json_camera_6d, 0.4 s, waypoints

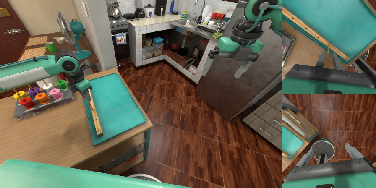R 306 -79 425, 0 69 72, 99 9 -9, 110. L -280 18 572, -1 69 72, 82 41 -39, 27. Base. Camera 578, 0 -69 -72
{"right": {"position": [0.306, -0.079, 0.425], "rotation": [0.129, -0.717, 0.685, 0.992, 0.093, -0.090], "gripper": 0.110}, "left": {"position": [-0.280, 0.018, 0.572], "rotation": [0.568, -0.593, 0.571, 0.823, 0.415, -0.388], "gripper": 0.027}, "base": [0.000, 0.000, 0.000]}

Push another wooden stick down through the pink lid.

{"right": {"position": [0.306, -0.080, 0.425], "rotation": [0.130, -0.716, 0.686, 0.992, 0.093, -0.090], "gripper": 0.110}, "left": {"position": [-0.281, 0.039, 0.595], "rotation": [0.568, -0.592, 0.572, 0.823, 0.415, -0.388], "gripper": 0.027}, "base": [0.000, 0.000, 0.000]}
